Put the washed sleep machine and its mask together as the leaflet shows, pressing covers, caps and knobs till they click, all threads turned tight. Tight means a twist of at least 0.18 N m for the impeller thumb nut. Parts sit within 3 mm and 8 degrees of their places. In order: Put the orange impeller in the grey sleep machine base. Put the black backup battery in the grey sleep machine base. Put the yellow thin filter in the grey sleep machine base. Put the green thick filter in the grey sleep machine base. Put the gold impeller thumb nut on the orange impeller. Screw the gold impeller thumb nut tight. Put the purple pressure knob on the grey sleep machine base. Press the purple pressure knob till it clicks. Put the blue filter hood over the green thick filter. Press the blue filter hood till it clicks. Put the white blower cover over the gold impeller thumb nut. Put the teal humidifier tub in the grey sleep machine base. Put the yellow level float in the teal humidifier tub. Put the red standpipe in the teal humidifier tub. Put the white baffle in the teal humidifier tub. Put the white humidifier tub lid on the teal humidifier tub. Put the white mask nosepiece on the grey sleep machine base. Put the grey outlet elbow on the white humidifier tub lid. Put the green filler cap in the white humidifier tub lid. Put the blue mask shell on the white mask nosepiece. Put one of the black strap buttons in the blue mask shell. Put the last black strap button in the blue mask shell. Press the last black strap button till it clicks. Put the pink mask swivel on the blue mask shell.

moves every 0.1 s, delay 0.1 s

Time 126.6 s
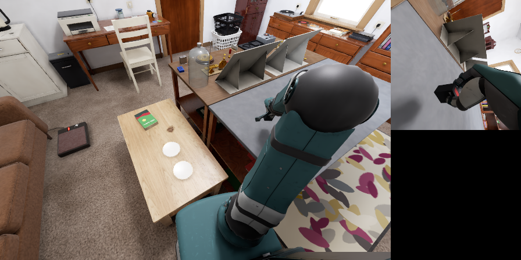C550 R599635392544589512501486599018t516531624i522563625m505564625e548535297 E487551

hold
R500499501
R495499504500499500500
R488499507500497500500
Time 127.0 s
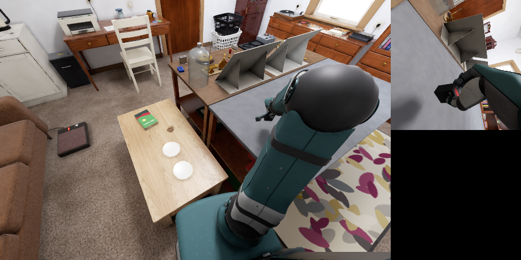C550 R599635393544589512501486599018t516531624i522563625m505564625e548535297 E487551

R477498513500495500500
R467497518500492500500
R459497521500490500500
R454497522500489500500
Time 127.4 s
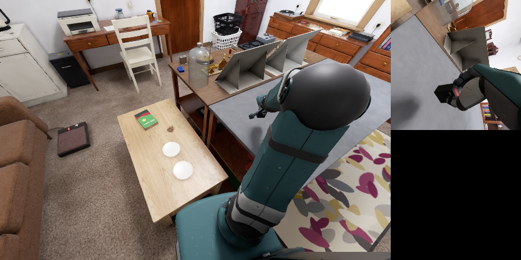C550 R588635399543589516492487599018t516531624i522563625m505564625e546535298 E487551

R450497521500489500500
R449497519500489501500
R447496517500489501500
R446496515501489500500
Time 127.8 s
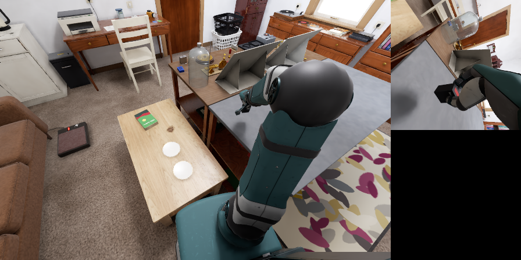C550 R568633407539589522476487596018t516531624i522563625m505564625e543535300 E487551

R445497513501489500500
R445497511500489500500
R444497508500489500500
R443497506500489501500
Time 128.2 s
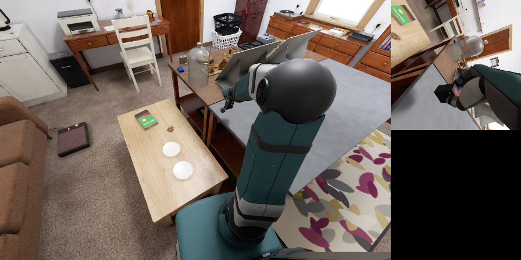C550 R546632413536589529460487591018t516531624i522563625m505564625e539536301 E487551

R443497504500489501500
R443496501500488500500
R442496498500488500500
R442496496500489501500
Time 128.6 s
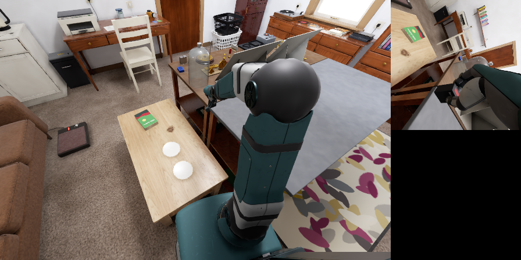C550 R522631414530589534445487583018t516531624i522563625m505564625e534536302 E487551

R442497494500489501500
R443497492500489500500
R443497489500489500500
R443497487500489501500
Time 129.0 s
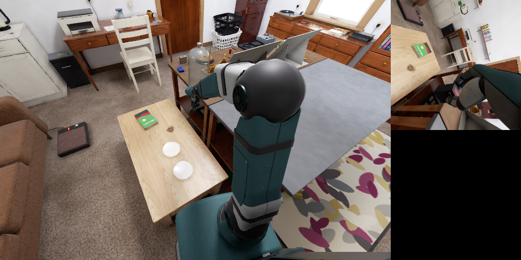C550 R499629412524589539432487572018t517531624i522563625m505564625e529536302 E487551

R443497484500489501500
R444496482500488500500
R444496479500488500500
R445496477500489501500
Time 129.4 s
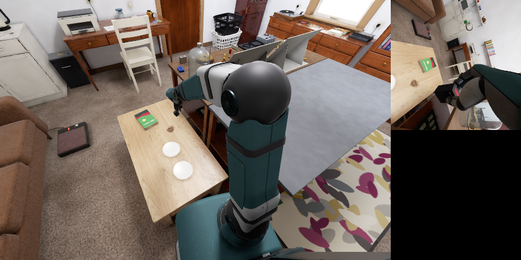C550 R475628406518589542421487560018t517531624i522563625m505564625e524537301 E487551

R446497474500489501500
R447497472500489500500
R448496470500489500500
R450496468500489500500
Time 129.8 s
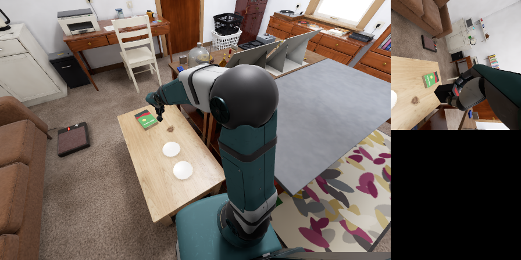C550 R453627395510589545412487546018t517531624i522563625m505564625e519537300 E487551

R451497466500489501500
R452497464500489501500
R454497461500489500500
R455497459499489500500
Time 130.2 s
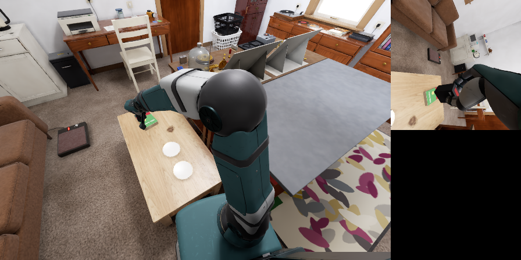C550 R433625381503589546406487531018t517531624i522563625m505564625e515537297 E487551

R456496457499489500500
R458496456500489500500
R461497453500488501500
R462497452500489501500
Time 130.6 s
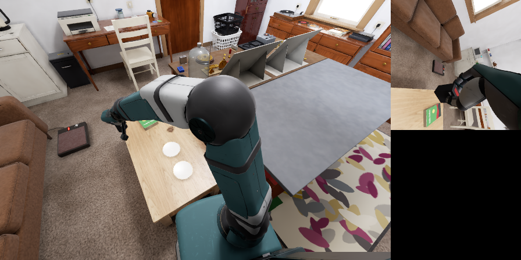C550 R415624363495589545402488515018t517531624i522563625m505564625e510538294 E487551

R464496450500489500500
R466496449500489500500
R471497451500490500500
R475498457500491500500
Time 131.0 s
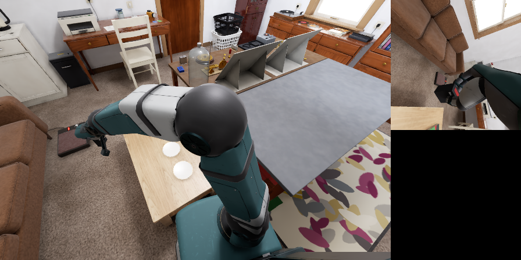C550 R400622343488589544401487498018t517531624i522563625m505564625e506538290 E487551

R482498467500493501500
R489498477499496501500
R495499487499498500500
hold
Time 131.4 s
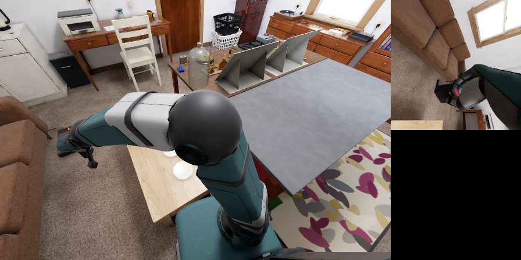C550 R393622331484589543401487490018t517531624i522563625m505564625e504539287 E487551

hold
hold
R500499500
B496500499
B489500497
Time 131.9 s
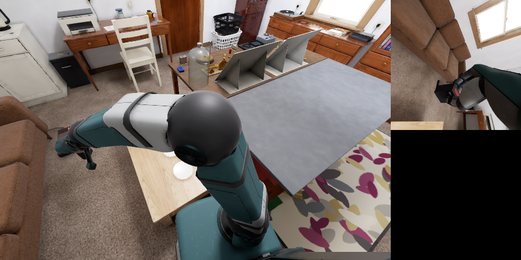C550 R393622330484589542401487489018t517531624i522563625m505564625e504539286 E487551

B480500496
B472500494
B464500492
B457500490
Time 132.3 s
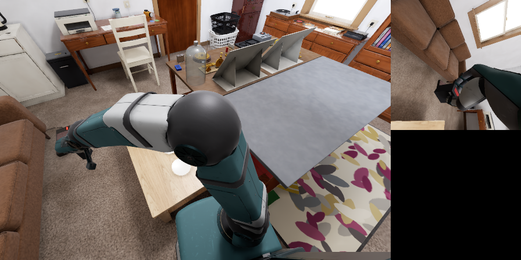C550 R393622330484589542401487489018t517531624i522563625m505564625e503539288 E487551

B450500488
B445501486
B440501484
B436501484
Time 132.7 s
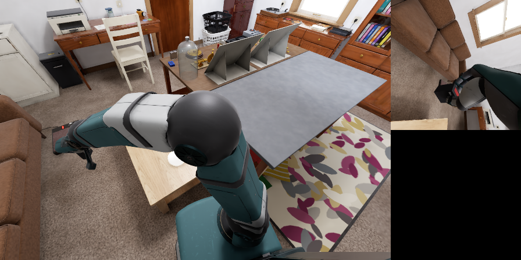C550 R393622330484589542401487489018t517531624i522563625m505564625e503539289 E487551

B432501484
B430501483
Rt502527490 B429501482
B429501482
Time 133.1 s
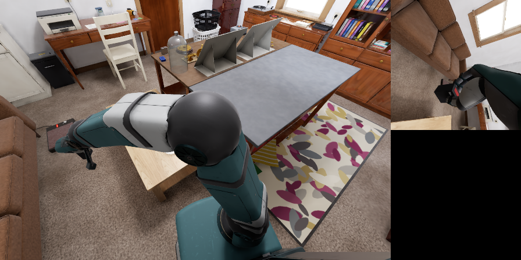C550 R393622330484589543401487489018t517531624i522563625m505564625e503539290 E487551

B429501482
B431501483
B434501483
B438501484
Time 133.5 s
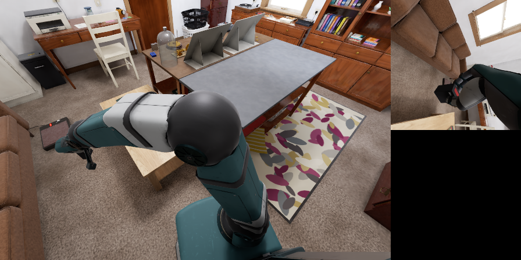C550 R393622330484589543401487489018t516530624i522563625m505564625e503539290 E487551

B443501486
B448501487
B453501489
B460500491
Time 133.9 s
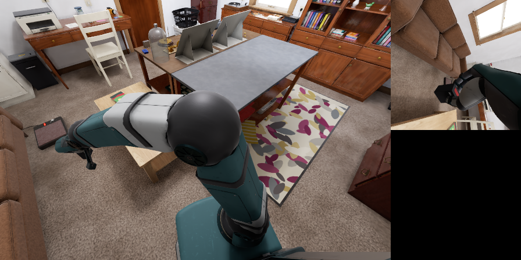C550 R393622330484589543401487489018t516530624i522563625m505564625e503539289 E487551

B468500493
B476500494
B484500495
B492500498
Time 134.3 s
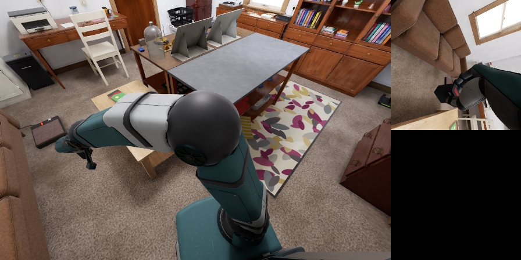C550 R393622331484589543401487489018t516530624i522563625m505564625e504539287 E487551

B499500496
B503500489
B505500479
B506500470
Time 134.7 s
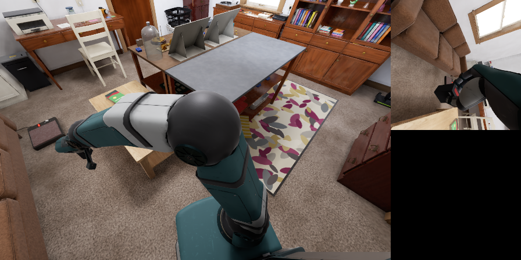C550 R393622331484589543401487489018t516530624i522563625m505564625e504539286 E487551

R501499501 B507500461
B509500452
B511500445
B513499438
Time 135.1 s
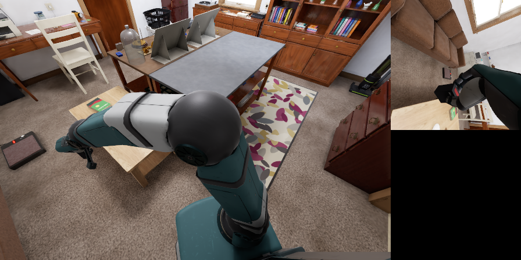C550 R393622331484589543401487489018t516530624i522563625m505564625e504539285 E487551

B514499432
R501500501 B515499428
B515499424
B516499420
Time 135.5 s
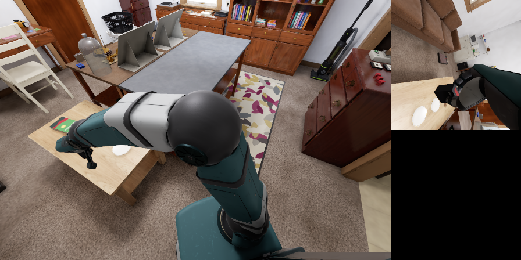C550 R393622331484589543401487489018t516530624i522563625m505564625e504539285 E487551

B516499418
B517499417
B516499418
B516499420
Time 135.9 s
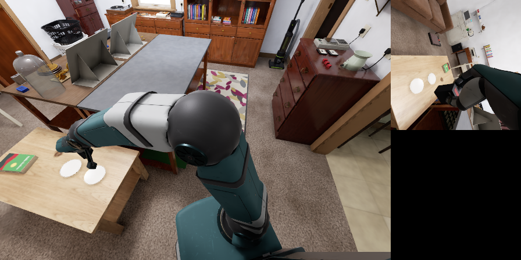C550 R393622331484589543401487489018t516530624i522563625m505564625e504539287 E487551

B516499422
B515499426
B514499431
B512499437
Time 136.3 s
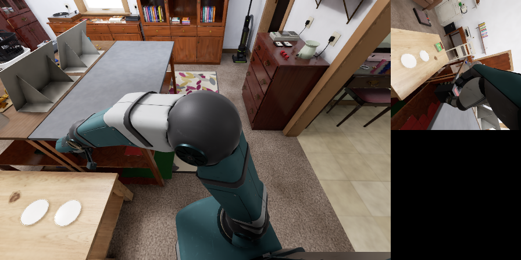C550 R393622331484589543401487489018t516530624i522563625m505564625e504539285 E487551

B511499445
B510499453
R500499500 B508499461
B506500469
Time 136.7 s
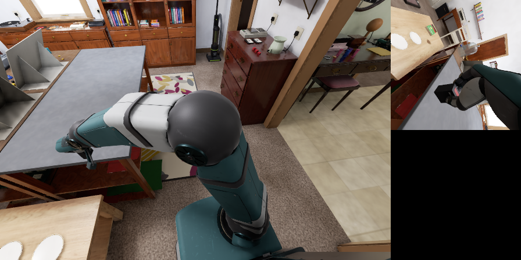C550 R393622331484589543401487489018t516530624i522563625m505564625e504539285 E487551

R500499499 B504500479
B503500489
R500500499
B503500500
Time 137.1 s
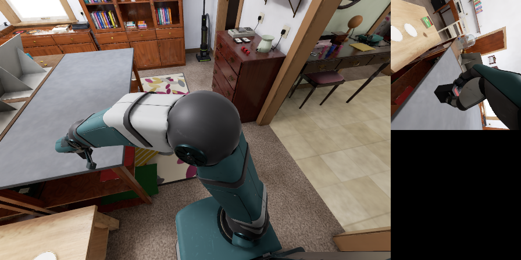C550 R393622330484589542401487489018t516530624i522563625m505564625e504539286 E487551

B506500501
B510500500
B513500500
B516500500
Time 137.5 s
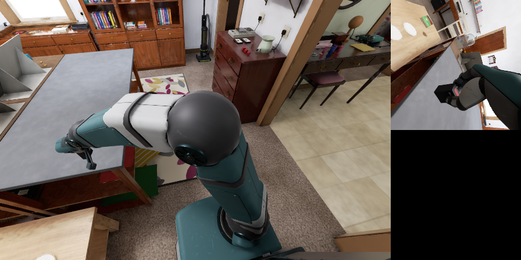C550 R393622330484589543401487489018t516530624i522563625m505564625e504539286 E487551

B519500500
B523500500
B527500500
B530500500
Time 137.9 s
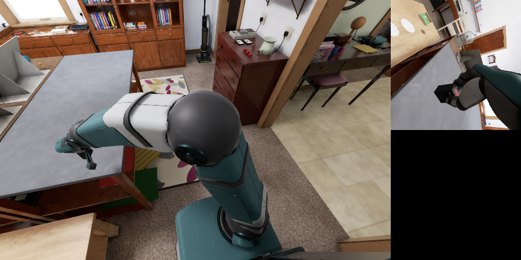C550 R393622330484589543401487489018t516530624i522563625m505564625e504539285 E487551

B533500500
B536500500
B539500499
B541500499
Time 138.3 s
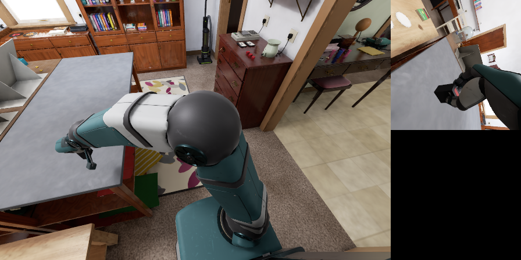C550 R393622330484589543401487489018t516530624i522563625m505564625e504539284 E487551

B544500499
B548500500
B551500500
B553500500
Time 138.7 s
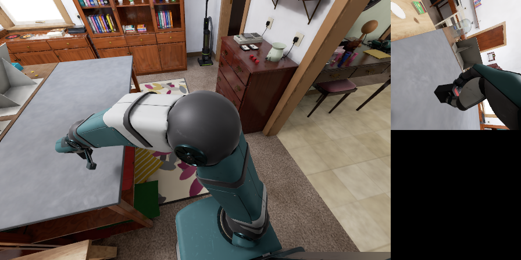C550 R393622330484589543401487489018t516530624i522563625m505564625e505539284 E487551

B555500499
B557500499
B560500499
B562500500
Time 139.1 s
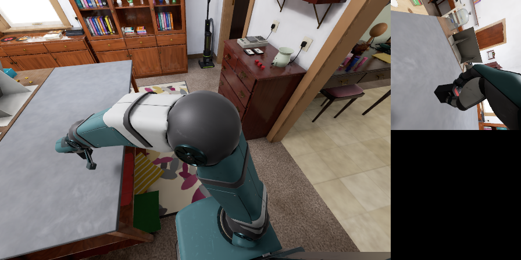C550 R393622330484589543401487489018t516530624i522563625m505564625e505539283 E487551

B564500500
B565500499
B567500499
B570500499
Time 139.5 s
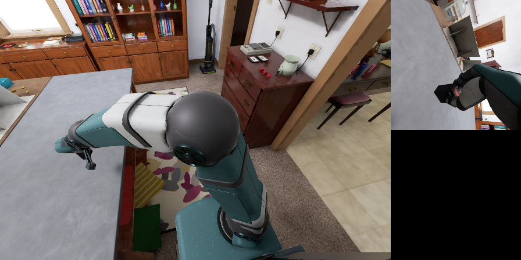C549 R392620333484588544401487489018t516530624i522563625m505564625e503539290 E487551

B572500499
B572500500
B572500500
B574500499
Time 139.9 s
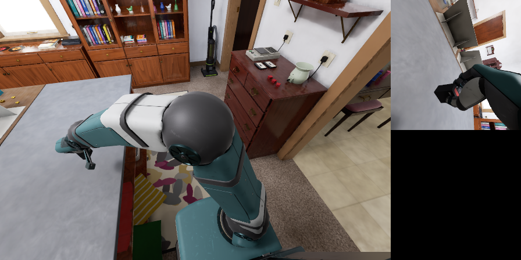C549 R391622333484589543401487490018t516530624i522563625m505564625e502540288 E487551

B575499498
B577499498
B577500501
B576500502
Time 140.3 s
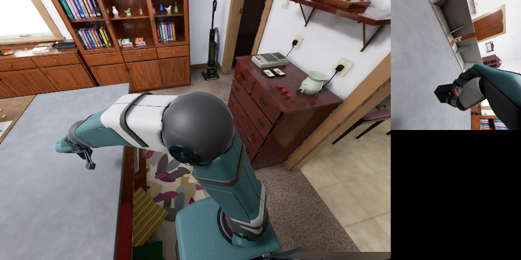C549 R391622333484589543401487490018t516530624i522563625m505564625e502540287 E487551

B576500500
B577500500
B578500500
B578500499
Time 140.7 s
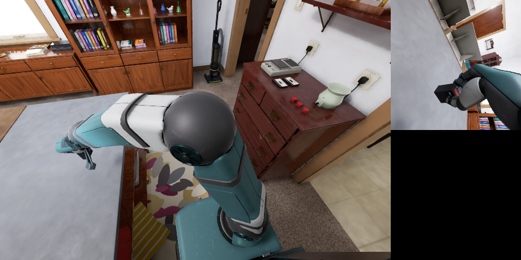C550 R393624330484589542401488490018t516530624i522563625m505564625e504541281 E487551

B576500499
B575500499
B575500499
B574500500
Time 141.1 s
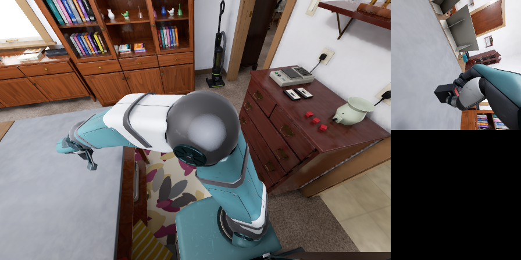C550 R393623330484589542401487489018t516530624i522563625m505564625e505540282 E487551

B573500500
B573500499
B572500499
B570500499
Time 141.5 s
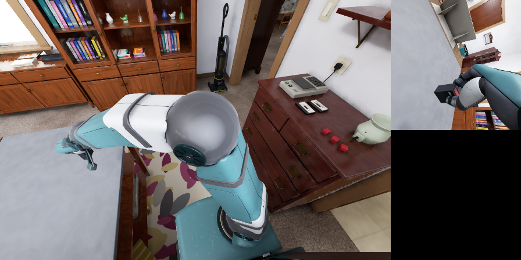C550 R393623330484589543401487489018t516530624i522563625m505564625e504540283 E487551

B568500499
B567500499
Rt501528489 B565500500
B563500500
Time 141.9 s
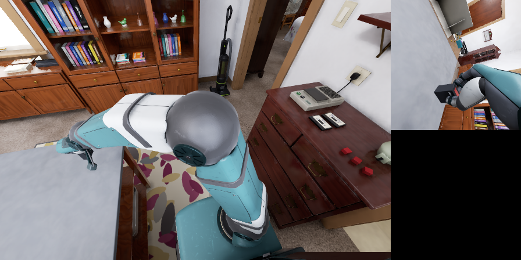C550 R393623330484589542401487489018t516530624i522563625m505564625e504540283 E487551

B561500499
B559500499
B557500499
B554500500
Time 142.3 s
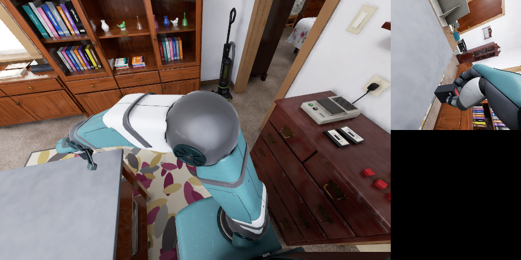C550 R393623330484589542401487489018t515530624i522563625m505564625e504540283 E487551

B551500500
B549500500
B547500499
B544500499
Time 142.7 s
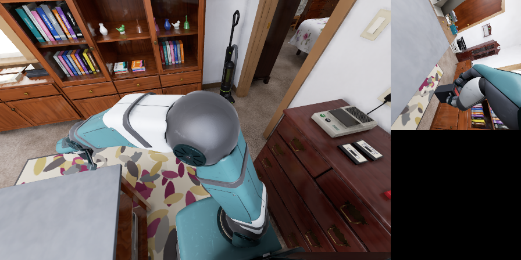C550 R393623330484589542401487489018t515530624i522563625m505564625e504540284 E487551

B541500500
B537500500
Rt503528489 B534500500
B531500499
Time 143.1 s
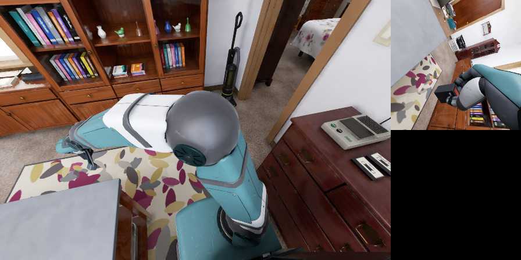C550 R393623330484589542401487489018t515530624i522563625m505564625e504540285 E487551

B529500500
B525500500
B522500500
B519500500
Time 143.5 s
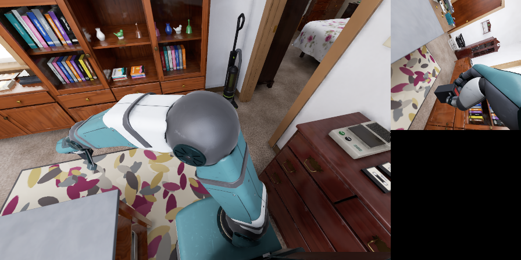C550 R393623330484589542401487489018t516530624i522563625m505564625e504540285 E487551

B515500500
B511500500
B508500500
B505500500
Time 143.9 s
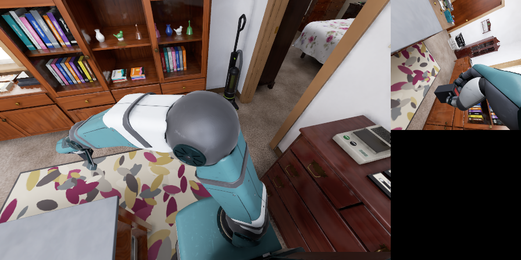C550 R393623330484589542401487489018t516530624i522563625m505564625e504540286 E487551

hold
B503500501
B507500505
R500501501 B511500508
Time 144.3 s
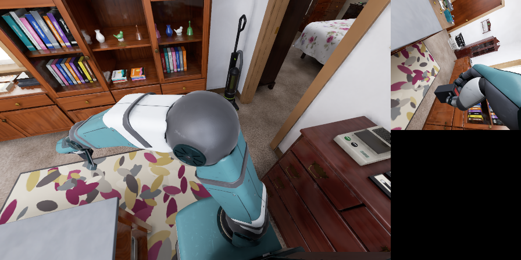C550 R393623331484589543401487489018t516530624i522563625m505564625e504540287 E487551

B514500512
B519500515
B523500518
B527500520
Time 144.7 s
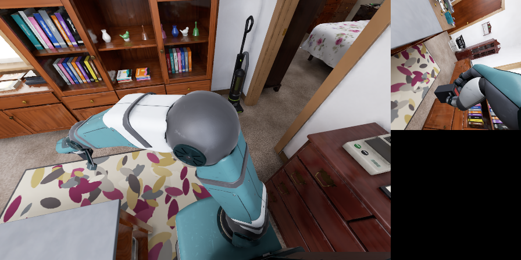C550 R393623330484589543401487489018t516530624i522563625m505564625e504540286 E487551

Rt504528489 B531500524
B535501527
R500501500 B538501530
B541501532
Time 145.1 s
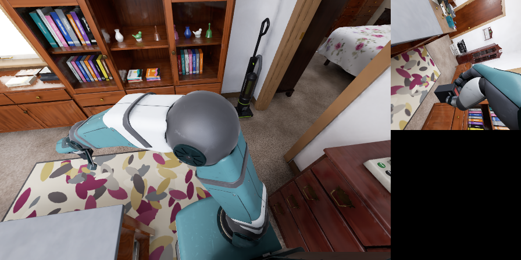C550 R393623330484589542401487489018t516530624i522563625m505564625e504540285 E487551

B545501534
B549502537
R499501500 B552502539
B554502540
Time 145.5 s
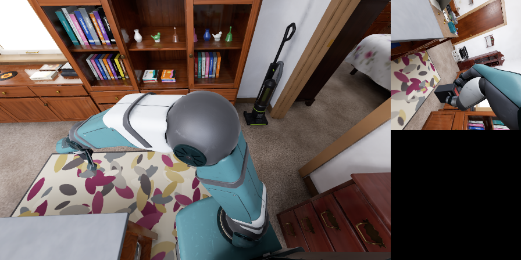C550 R393623330484589542401487489018t516530624i522563625m505564625e505540284 E487551

B557502542
B560502546
B563503549
B565503550
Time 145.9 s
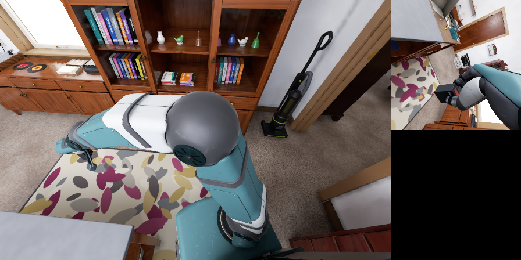C550 R393623330484589542401487489018t516530624i522563625m505564625e505540284 E487551

B567503549
B569503550
B570504553
B572504554
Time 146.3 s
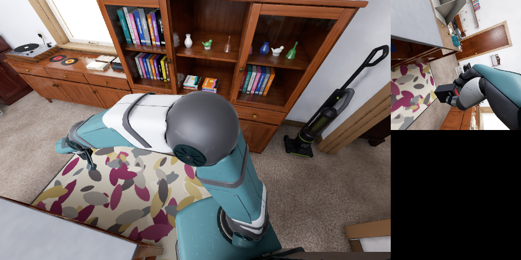C550 R393623330484589542401487489018t516530624i522563625m505564625e505540283 E487551

R500501499 B573504553
B574504554
B575504556
B576504556
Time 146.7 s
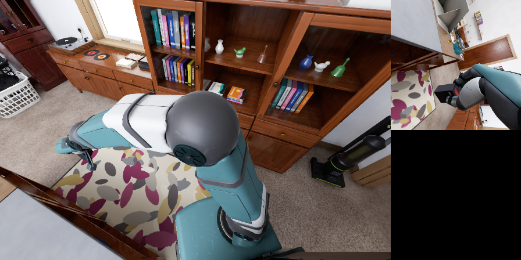C550 R393623330484589542401487489018t517530624i522563625m505564625e505540283 E487551

B576505557
B576505557
B576504555
B577504555
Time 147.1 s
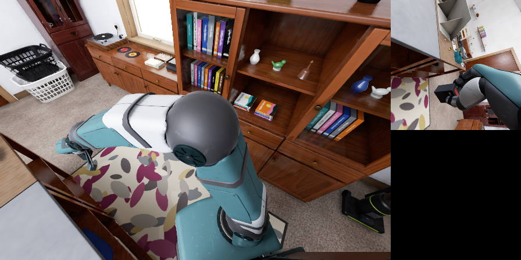C550 R393623330484589542401487489018t517530624i522563625m505564625e503540286 E487551

B576505557
B574505556
B573504553
B573504552
